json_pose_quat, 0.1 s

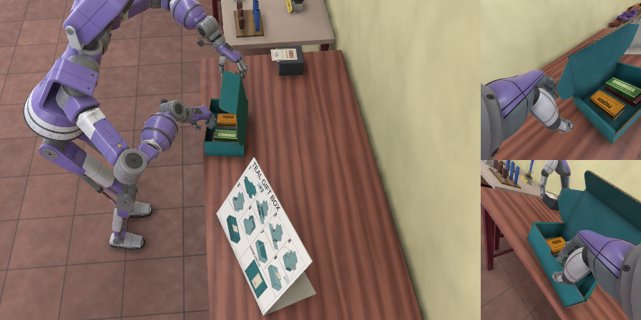R 459 -32 870, 7 12 -99, 83 54 13, 23, tips 15 27 125, 21 64 124, 4 67 125, -13 67 122. L 566 184 933, 1 -29 -96, -95 30 -9, 61, tips 15 -9 124, 20 -86 125, 4 -84 125, -12 -85 121. Base. Camera 692 -1403 2399, -4 62 -79, 100 4 -2
{"right": {"position": [0.459, -0.032, 0.870], "rotation": [0.001, 0.472, 0.879, 0.071], "gripper": 0.023, "thumb": [0.015, 0.027, 0.125], "index": [0.021, 0.064, 0.124], "middle": [0.004, 0.067, 0.125], "ring": [-0.013, 0.067, 0.122]}, "left": {"position": [0.566, 0.184, 0.933], "rotation": [0.083, 0.581, -0.801, 0.119], "gripper": 0.061, "thumb": [0.015, -0.009, 0.124], "index": [0.020, -0.086, 0.125], "middle": [0.004, -0.084, 0.125], "ring": [-0.012, -0.085, 0.121]}, "base": [0.000, 0.000, 0.000]}

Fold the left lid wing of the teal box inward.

{"right": {"position": [0.457, -0.034, 0.861], "rotation": [-0.005, 0.474, 0.878, 0.060], "gripper": 0.025, "index": [0.022, 0.069, 0.126], "ring": [-0.013, 0.066, 0.122]}, "left": {"position": [0.548, 0.164, 0.923], "rotation": [0.069, 0.581, -0.801, 0.126], "gripper": 0.060, "thumb": [0.015, -0.010, 0.124], "index": [0.021, -0.084, 0.125]}}
